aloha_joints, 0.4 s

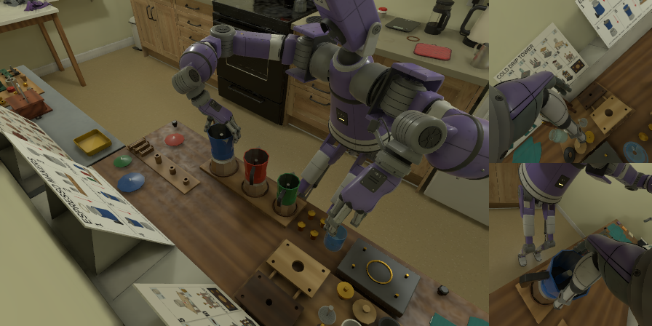R joints 123 53 -97 93 128 -87 -89, 443 -199 184, 0 -4 -100, -60 80 -3, 96, tips 15 -12 123, 21 108 123, 4 105 125, -13 107 121. L joints 134 84 -83 120 81 -79 36, 460 340 302, 0 0 -100, -100 0 0, 93, tips 15 7 125, 24 -101 125, 6 -101 125, -10 -40 66. Torso joints 416. Base. Camera 865 512 832, -42 -58 -70, -81 59 0
[2.333, 1.469, -1.457, 2.092, 1.421, -1.376, 0.634, 0.97, 0.015, 0.007, 0.125, 0.024, -0.101, 0.125, 0.006, -0.101, 0.125, -0.010, -0.040, 0.066, 2.144, 0.931, -1.698, 1.625, 2.241, -1.521, -1.554, 1.00, 0.015, -0.012, 0.123, 0.021, 0.108, 0.123, 0.004, 0.105, 0.125, -0.013, 0.107, 0.121, 0.416, 0.000, 0.000, 0.000]

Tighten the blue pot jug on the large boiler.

[2.332, 1.468, -1.457, 2.091, 1.421, -1.376, 0.634, 0.97, 0.015, 0.007, 0.125, 0.024, -0.100, 0.126, 0.006, -0.101, 0.125, -0.010, -0.040, 0.066, 2.137, 0.931, -1.699, 1.624, 2.237, -1.516, -1.557, 1.00, 0.015, -0.013, 0.123, 0.021, 0.107, 0.124, 0.004, 0.097, 0.125, -0.013, 0.098, 0.122, 0.416, 0.000, 0.000, 0.000]
